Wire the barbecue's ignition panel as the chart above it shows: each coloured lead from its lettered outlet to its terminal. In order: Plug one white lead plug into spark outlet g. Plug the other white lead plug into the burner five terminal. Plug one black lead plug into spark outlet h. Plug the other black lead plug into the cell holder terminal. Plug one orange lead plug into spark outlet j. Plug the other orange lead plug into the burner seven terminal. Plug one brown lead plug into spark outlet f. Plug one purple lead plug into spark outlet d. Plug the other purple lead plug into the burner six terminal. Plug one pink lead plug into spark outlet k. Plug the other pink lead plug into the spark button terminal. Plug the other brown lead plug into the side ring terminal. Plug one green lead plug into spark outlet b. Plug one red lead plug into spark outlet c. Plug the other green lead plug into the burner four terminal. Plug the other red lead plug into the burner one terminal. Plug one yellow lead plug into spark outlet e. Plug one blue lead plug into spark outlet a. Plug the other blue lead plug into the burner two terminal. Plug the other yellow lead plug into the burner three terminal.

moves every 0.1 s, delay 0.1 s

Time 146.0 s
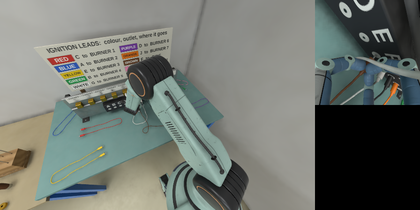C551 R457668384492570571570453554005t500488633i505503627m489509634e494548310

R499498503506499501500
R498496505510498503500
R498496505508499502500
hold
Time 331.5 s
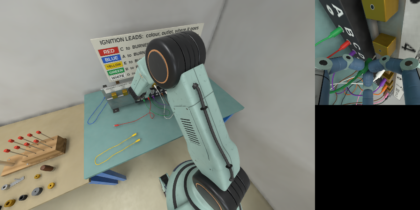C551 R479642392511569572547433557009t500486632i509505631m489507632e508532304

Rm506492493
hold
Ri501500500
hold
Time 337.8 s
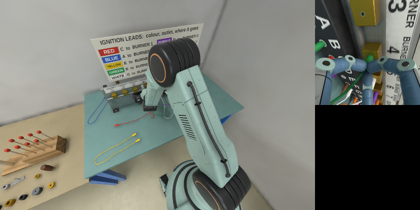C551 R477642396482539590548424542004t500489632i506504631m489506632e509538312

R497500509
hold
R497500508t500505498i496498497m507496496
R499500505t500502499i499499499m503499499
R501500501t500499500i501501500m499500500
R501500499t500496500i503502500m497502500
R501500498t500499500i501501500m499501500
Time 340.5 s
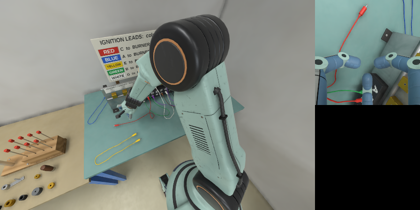C551 R445649348457587524465460585025t500479633i518510632m481510632e509527297

R466539493487479508500
R471544494488483507500
R481540496492490504500
R491531498496496501500
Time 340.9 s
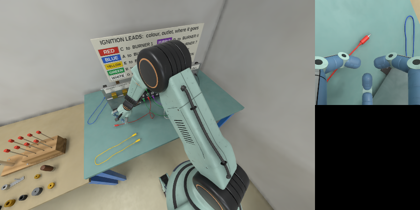C551 R432666344447585495446471579025t500479633i518510632m481510632e499543310

R497516499
hold
R500500500500500500500
hold
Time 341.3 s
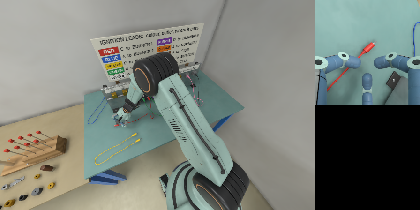C551 R430671344447585493445473579025t500479633i518510632m481510632e498547312

hold
R488506497500496500500
R478512494500492500500
R479516494500491499500
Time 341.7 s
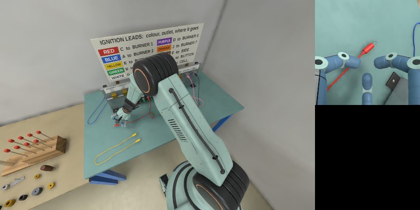C551 R427673343448585490442473577025t500479633i518510632m481510632e494550313

R485516496499493499500
R491515498500496500500
R496513499500498501500
R499510499
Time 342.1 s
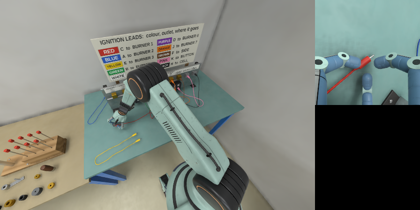C551 R421680341449585485435474571025t500479633i518510632m481510632e490557314

R500507500t500502500
R500504500i499500500m502500500
R500503501t500506500i496498500m504498500
hold
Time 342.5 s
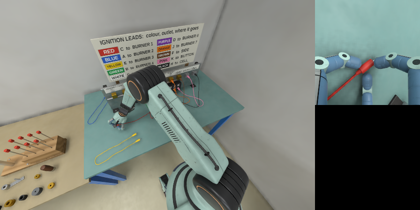C551 R421682341449585485435474571024t500481633i517510632m482510632e490558315

R499504501i496497500m504498500
Rt500504500i496497500m504498500
Ri496497500m504498500
R499500500t500499500i499500500m500499500
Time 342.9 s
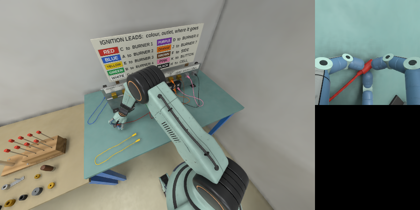C551 R421683341449585485435474571014t500486633i514508632m487508633e490559315

R500497500t500501498i496498497m503498497
R500493500t500502498i496498497m504498497
R500489500t500504498i495497497m505497497
R500486500i498499499m503497498
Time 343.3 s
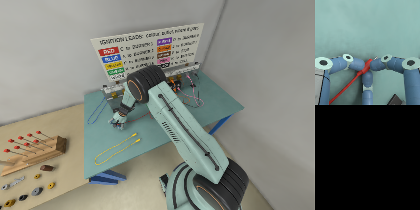C551 R421680341449585485435473571011t500486632i510506630m488508632e491556314

R500483500t500504498i498499499m504496497
R500483500t500504497m505495496
R500484499t500505497i498499499m506495496
R500490499
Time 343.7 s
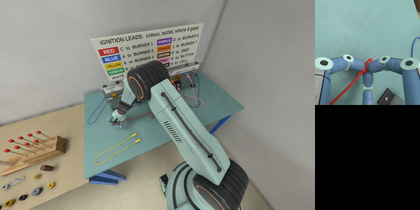C551 R421673341449585485435473571009t500487632i509505629m488508632e493551312

R500497500m505494496
Ri499499500m505494495
hold
R500498500
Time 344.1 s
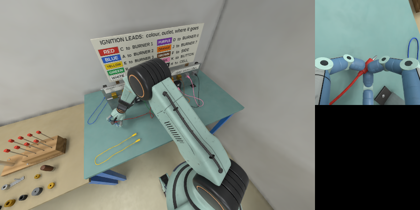C551 R421672341449585485435473571008t500487632i508505629m488508632e493551312

R501488500501502500500
R502477500502505501500
R503469501503513502500
R504467501503520502500i500500501m505493495
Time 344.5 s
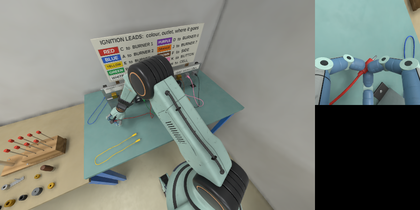C551 R422665341447584490440471574008t500487632i508505629m488508632e496543308

R505471502502523501500m505492495
R505476503502525501500t500506496i499499500m506491494
R506481503502525500500t500507495i498499499m507491493
R507485503501525500500i498498499m508491492
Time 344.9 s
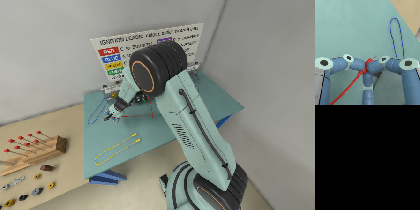C551 R424653343446583512469467589008t500487632i508505629m488508632e500533299

R506486505501525500500
R505487506501525500500
R504489506501524500500
R504491508502524500500
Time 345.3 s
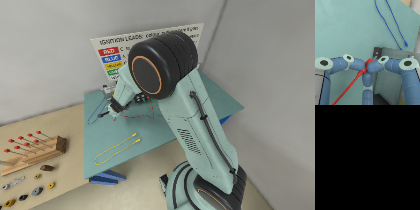C551 R427647346454583532504466594008t500487632i507504629m488507632e501528292

R503491510502525501500i499499501m508491492
R501491512501525502500
R500492515501524502500
R499494518501524502500t500505496i502502503m506492494
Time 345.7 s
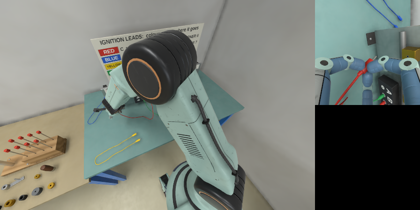C551 R428643351468581549539465585008t500487632i507504629m488507632e499529290

R497496526501522502500
R494499532502519503500t500506495i502501502
R492500532502513503500m506493494
R492501527502506503500t500507495i500499500m507493493
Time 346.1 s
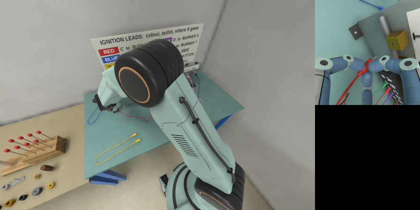C551 R427642363482580558564465569009t500486632i509505631m487507632e493534294

R495501516502502502500i498498499m508492493
Rt500506495i501500500m506493494
Rt500506496
R500499500
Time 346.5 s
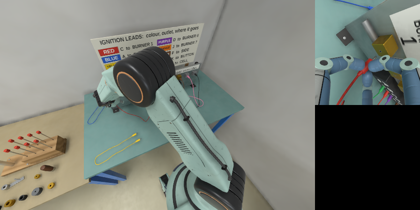C551 R425643369482578560567465566009t500486632i509505631m487507632e492536295

R500500501501499501500i500500501
R500500504502497504500
R499500506503494507500
R499501505502495506500
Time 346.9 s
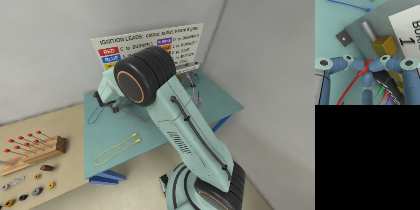C551 R425642370477576561566467567010t500486632i510505631m487507632e494536296

R499501504
R498500504
R498500504
R498500504
